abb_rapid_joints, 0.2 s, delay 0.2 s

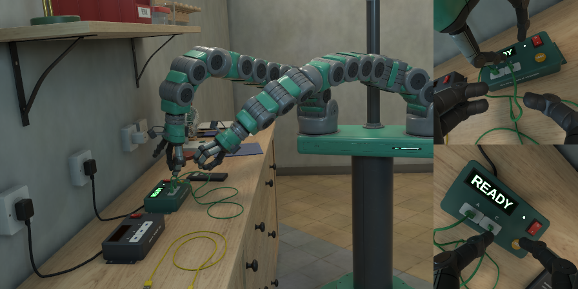R joints 15 25 1 0 -10 34 105, 799 -493 900, 1 -18 -98, -57 -81 14, 71, tips 0 -24 146, 12 103 128, -12 25 147. L joints -54 24 15 7 33 13 -3, 788 -401 907, 39 -68 -62, -88 -8 -47, 40, tips 0 29 130, 12 -28 131, -12 -28 131. Camera 1986 240 1279, -88 -42 -22, -42 91 -8
T_ROB_R: MoveAbsJ [14.6,25.3,1.0,-0.2,-10.4,33.8,105.5], vmax, fine, tool0;
T_ROB_R: g_MoveTo 71.3;
T_ROB_R: Set_thumb [0.0,-24.3,145.7];
T_ROB_R: Set_index [11.5,103.5,128.4];
T_ROB_R: Set_middle [-11.5,24.8,146.8];
T_ROB_L: MoveAbsJ [-54.2,23.9,15.0,7.0,32.9,13.1,-3.2], vmax, fine, tool0;
T_ROB_L: g_MoveTo 40.1;
T_ROB_L: Set_thumb [0.0,29.3,129.5];
T_ROB_L: Set_index [11.5,-27.8,130.7];
T_ROB_L: Set_middle [-11.5,-28.0,130.8];

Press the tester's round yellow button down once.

T_ROB_R: MoveAbsJ [15.1,24.3,1.4,1.3,-11.7,33.8,104.6], vmax, fine, tool0;
T_ROB_R: g_MoveTo 71.5;
T_ROB_R: Set_thumb [0.0,-24.6,145.6];
T_ROB_R: Set_index [11.5,103.4,128.4];
T_ROB_R: Set_middle [-11.5,25.2,146.7];
T_ROB_L: MoveAbsJ [-54.4,22.8,15.5,8.3,32.5,12.4,-5.1], vmax, fine, tool0;
T_ROB_L: g_MoveTo 40.3;
T_ROB_L: Set_thumb [0.0,28.6,129.5];
T_ROB_L: Set_index [11.5,-28.3,130.5];
T_ROB_L: Set_middle [-11.5,-28.2,130.7];
